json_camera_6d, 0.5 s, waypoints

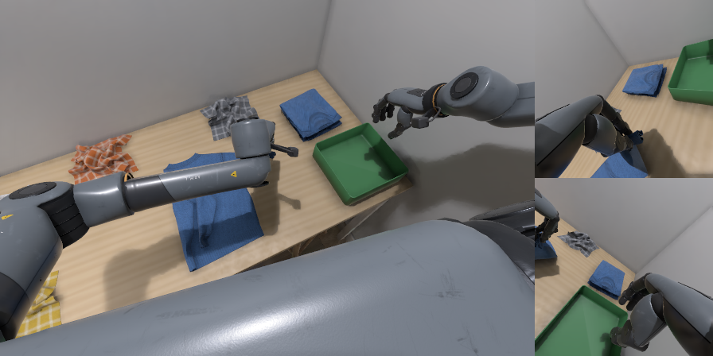R 305 -135 627, 1 46 89, -35 -83 43, 40, tips 17 19 123, 26 75 125, 6 75 124, -15 75 121. L -3 -81 699, 0 46 89, -13 88 -46, 0, tips 16 -38 125, 24 -54 126, 6 -54 125, -13 -48 121. Base. Camera 740, 0 -46 -89
{"right": {"position": [0.305, -0.135, 0.627], "rotation": [-0.935, 0.317, -0.156, -0.354, -0.830, 0.432], "gripper": 0.040, "thumb": [0.017, 0.019, 0.123], "index": [0.026, 0.075, 0.125], "middle": [0.006, 0.075, 0.124], "ring": [-0.015, 0.075, 0.121]}, "left": {"position": [-0.003, -0.081, 0.699], "rotation": [0.992, 0.114, -0.057, -0.128, 0.881, -0.456], "gripper": 0.000, "thumb": [0.016, -0.038, 0.125], "index": [0.024, -0.054, 0.126], "middle": [0.006, -0.054, 0.125], "ring": [-0.013, -0.048, 0.121]}, "base": [0.000, 0.000, 0.000]}

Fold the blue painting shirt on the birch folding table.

{"right": {"position": [0.305, -0.135, 0.627], "rotation": [-0.935, 0.318, -0.156, -0.354, -0.830, 0.432], "gripper": 0.040, "thumb": [0.017, 0.018, 0.124], "index": [0.026, 0.076, 0.124], "middle": [0.006, 0.076, 0.124], "ring": [-0.016, 0.075, 0.121]}, "left": {"position": [-0.070, -0.088, 0.667], "rotation": [1.000, 0.025, -0.018, -0.030, 0.887, -0.461], "gripper": 0.000, "thumb": [0.020, -0.071, 0.110], "index": [0.022, -0.033, 0.117], "middle": [0.006, -0.045, 0.120], "ring": [-0.012, -0.048, 0.121]}, "base": [0.000, 0.000, 0.000]}
